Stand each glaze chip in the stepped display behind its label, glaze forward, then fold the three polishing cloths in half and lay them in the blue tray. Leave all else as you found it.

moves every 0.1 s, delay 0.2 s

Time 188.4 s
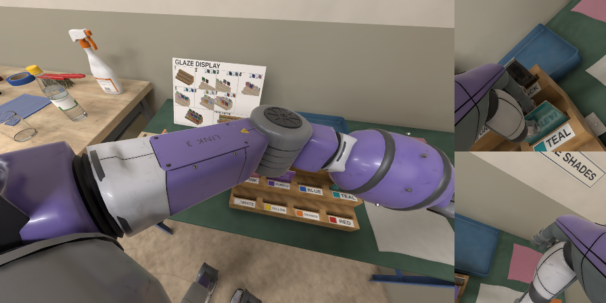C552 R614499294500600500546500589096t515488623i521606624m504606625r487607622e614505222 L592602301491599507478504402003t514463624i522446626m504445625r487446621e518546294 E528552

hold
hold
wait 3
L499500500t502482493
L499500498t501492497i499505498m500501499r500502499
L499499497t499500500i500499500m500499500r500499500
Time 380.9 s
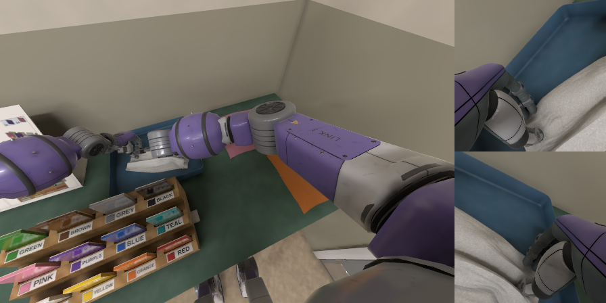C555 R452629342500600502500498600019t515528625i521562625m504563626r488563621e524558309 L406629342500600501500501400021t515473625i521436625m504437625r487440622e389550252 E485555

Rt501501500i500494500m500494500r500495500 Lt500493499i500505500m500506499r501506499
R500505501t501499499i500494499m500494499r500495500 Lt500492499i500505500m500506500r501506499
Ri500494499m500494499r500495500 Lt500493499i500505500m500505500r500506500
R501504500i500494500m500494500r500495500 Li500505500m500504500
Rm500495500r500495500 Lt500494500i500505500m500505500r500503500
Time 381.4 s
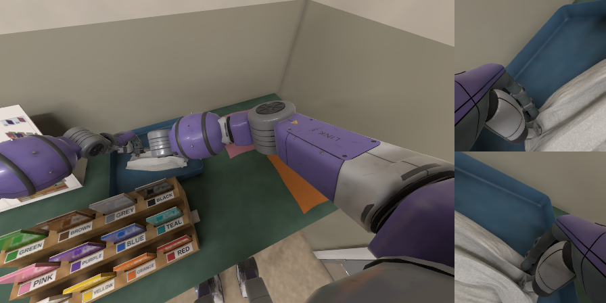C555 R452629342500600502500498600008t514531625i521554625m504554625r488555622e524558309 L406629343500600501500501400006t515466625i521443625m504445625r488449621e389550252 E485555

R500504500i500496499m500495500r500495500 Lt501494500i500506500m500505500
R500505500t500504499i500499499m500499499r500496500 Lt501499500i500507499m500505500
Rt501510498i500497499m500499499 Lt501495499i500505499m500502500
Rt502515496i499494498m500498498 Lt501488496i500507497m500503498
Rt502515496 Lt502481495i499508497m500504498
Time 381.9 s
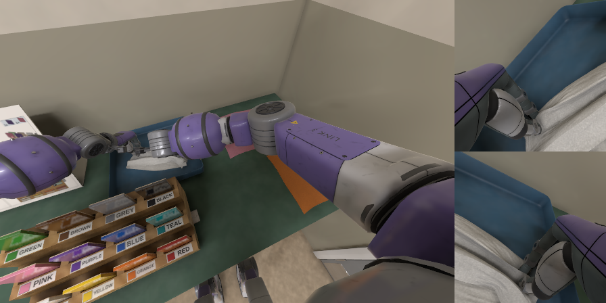C555 R452629343500600502500498600003t515530624i521548624m504549625r487548622e524558309 L406629343500600502500502400001t514465626i521448626m504450626r488453622e389550252 E485555

R501505500i499493497m501496498 Lt502478493i499510496m501506497
Rm501496499 Lm501506497
Rt502513496
hold
hold
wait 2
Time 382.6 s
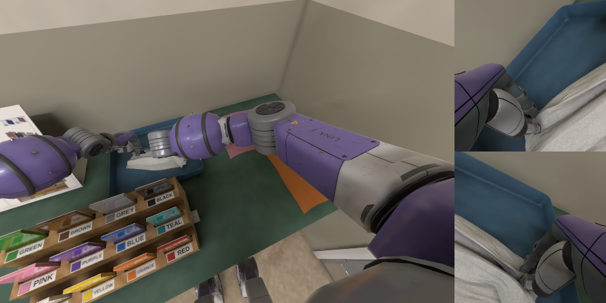C555 R452629342500600502500498600000t515534623i521548625m504548625r488547622e524559309 L406629343500600501500501400000t514463626i521447626m504449626r487453622e389550252 E485555

L499505499
hold
hold
hold
hold
L500506499
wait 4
R501498500 L499498498
R501491500 L499491498
R500483500500499500500i499492497 L499483499500499500500
R500479499m500497499 L500478498
R500479499500499500500 L499478496500498500500
R500478501500498500500t501513496 L499478496500497500500
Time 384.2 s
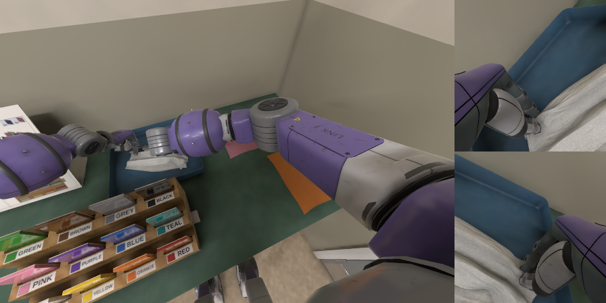C555 R452625342500600502499498600000t515535623i521549625m504547624r488547622e526556310 L406625341500600501500501400000t515463626i521447626m504449626r488453622e387548250 E485555

R499478502499496500500i499492496 L499479495500496500500
R498479503499494500500 L498479494500494500500
R497480504500493500500m500497498 L498480493499493499500
R497480504500492500500i500490496 L498481492499493499500
R497480505500491500500 L497480491500492500500e495489492
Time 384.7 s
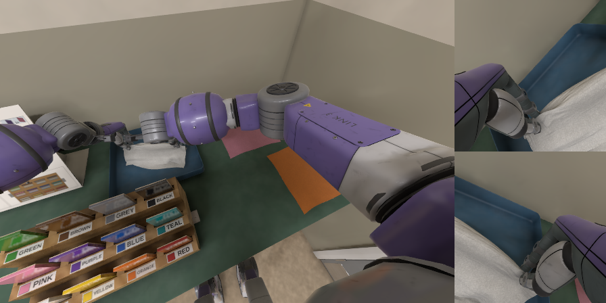C555 R452613343500600502493498600000t515536623i520549625m504547625r488547622e528550313 L405612339500600501507501400000t514463626i521447626m504449626r488453622e384543246 E485555

R496480506500491500500 L498481491500491500500
R494483507500488500500 L498484489500488500500
R493486509500486500500 L498486487500485500500
R494489509500487500500 L498489487500486500500
R495492507500489500500 L499493490499489500500
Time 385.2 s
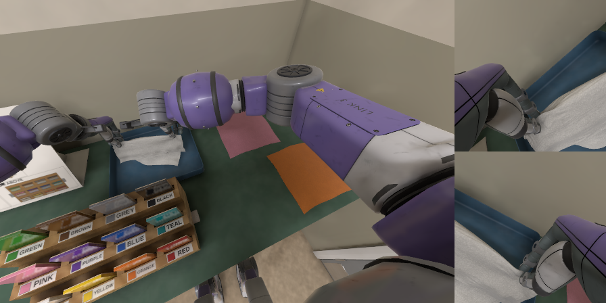C555 R449602346500600502475498597000t515536623i522549625m504547625r488547622e531543316 L404602334500600501525501403000t514463626i521447626m504449626r488453622e381539241 E485555

R497497504500493500500 L500497494499494500500
L500499498
hold
R500500500
hold
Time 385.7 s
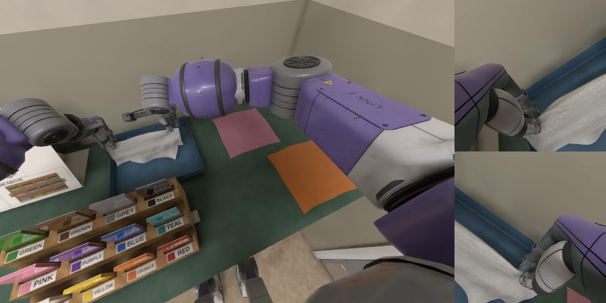C555 R447598349500600502459498591000t515536623i522549625m504547625r488547622e532540317 L404598329500600501541501409000t514463626i521447626m504449626r488453622e381538239 E485555

hold
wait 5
R503497504 L503497504
R506493508 L506493508
R508491510 L508491510
R509492510 L508492510
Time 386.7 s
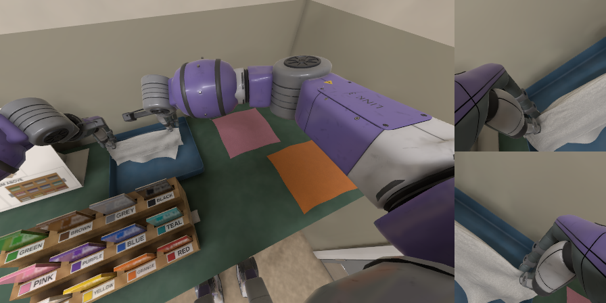C555 R448598349500600502459498591000t515536623i522549625m504547625r488547622e533540317 L404598330500600501540501409000t514463626i521447626m504449626r488453622e381538240 E485555

R508493510 L507492510
R507493511 L508492511
R508495512 L508495512
R508497513 L508498513
R507499513 L507499514
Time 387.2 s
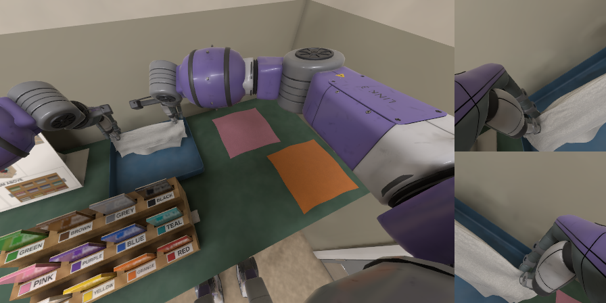C555 R452593355500600502459498591000t515536623i522549625m504547625r488547622e537537318 L408593336500600501540501409000t514463626i521447626m504449626r488453622e383537246 E485555

R507500514 L507500514
R507503513 L506503512e506499513
R506506511 L506506511
R503509506 L503509507
R501511502 L501511502
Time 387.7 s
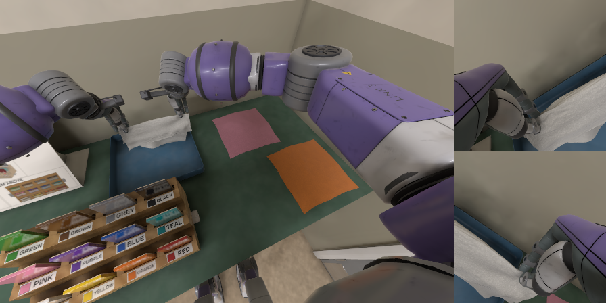C555 R456593362499600502459498591000t515536623i522549625m504547625r488547622e539537319 L413593343500600500540500409000t514463626i521447626m504449626r488453622e387538253 E485555

L500508499
R500502500
hold
hold
hold
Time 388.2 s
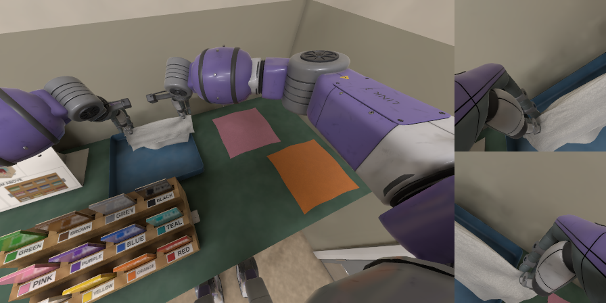C555 R457596364500600502459498591000t515536623i522549625m504547625r488547622e539539318 L414597345500600501540500409000t514463626i521447626m504449626r488453622e388539255 E485555

hold
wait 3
R496502501 L496502501
R492505502 L492504502
R491506502 L490505503
R491505502 L490505503
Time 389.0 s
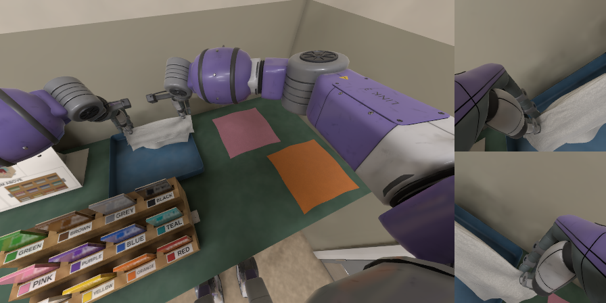C555 R456597364499600502459498591000t515536623i522549625m504547625r488547622e538539318 L413597345500600501540501409000t514463626i521447626m504449626r488453622e388539255 E485555

R491505503500501500500 L491506503
R491505503 L491506502
R491505503 L491505502
R491505502 L491505503
R491505502 L491505503
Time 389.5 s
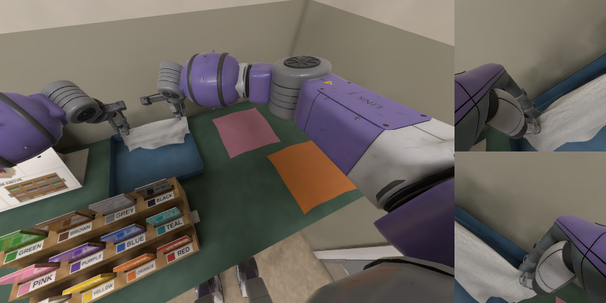C555 R451600366500600502460498592000t515536623i522549625m504547625r488547622e532540317 L408600346500600501540500409000t514463626i521447626m504449626r488453622e388540254 E485555

R491506503 L491505503
R492507503 L491506503
R493507503 L492507503
R493506503 L493507503
R493507503 L493507503
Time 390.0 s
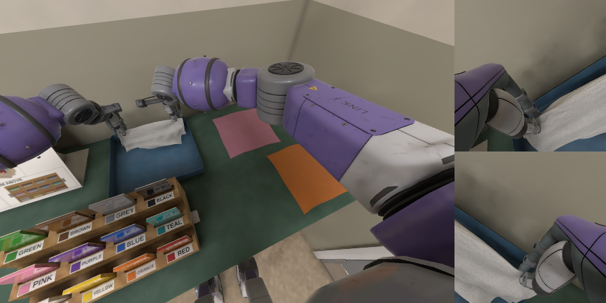C555 R446603367500600502460498592000t515536623i522549625m504547625r488547622e525542315 L403603348500600501540500409000t514463626i521447626m504449626r488453622e388541254 E485555

R493507502 L493507502
R494507501 L494507500
R497505496 L497505496
R500502491 L500502491
R502501490 L502501489
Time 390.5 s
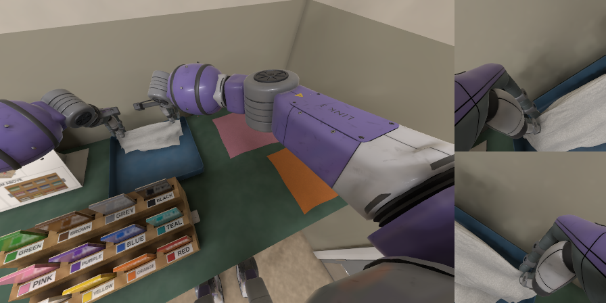C555 R442607368500600502460498592000t515536623i522549625m504547625r488547622e519544312 L399607349500600501540500409000t514463626i521447626m504449626r488453622e389543255 E485555

R502500489 L501500489
R501500489 L501500490500501500500e496496493
R502500491 L501500490e496495493
R501501494 L501500494500500500500
hold
